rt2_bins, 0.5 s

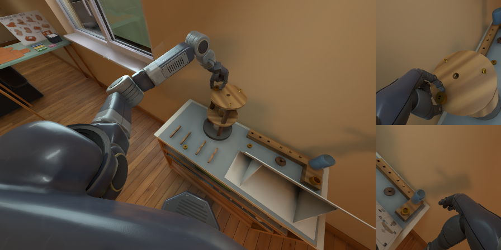R 392 -572 300, 0 0 -100, 100 0 0, 96, tips 15 -12 123, 21 106 124, 4 106 125, -13 107 122, -28 104 102. L 625 96 323, 0 0 -100, -74 68 0, 11, tips 2 -28 124, 27 -64 126, 7 -45 69, -10 -42 62, -21 -41 56. Base. Head 23 55. Camera 100 27 724, 53 23 -82, 39 -92 0

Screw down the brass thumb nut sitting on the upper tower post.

0 128 128 128 128 128 128 0 128 128 128 128 128 128 128 128 128 128 128 128 128 128 128 128 128 128 128 128 128 255 132 117 126 124 139 125 128 128 128 128 128 128 128 128 128 128 128 128 128 128
